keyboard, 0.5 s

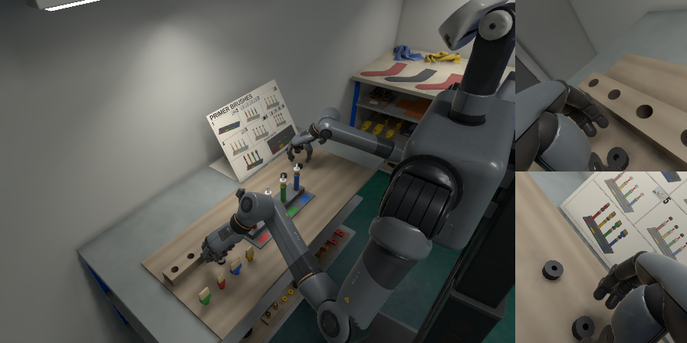R 128 817 1091, 0 100 1, -93 0 36, 46, tips 17 16 123, 26 78 125, 6 78 125, -13 40 67. L -161 811 628, -11 98 16, 89 2 46, 47, tips 17 -16 124, 26 -79 125, 6 -79 125, -13 -40 66. Camera 875, -4 63 78, 100 6 0

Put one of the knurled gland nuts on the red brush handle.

L> d1 r7 k1 e9 j1 x1 thumb 0 4 0 index 0 -1 0 middle 0 -1 0 ring 0 0 1
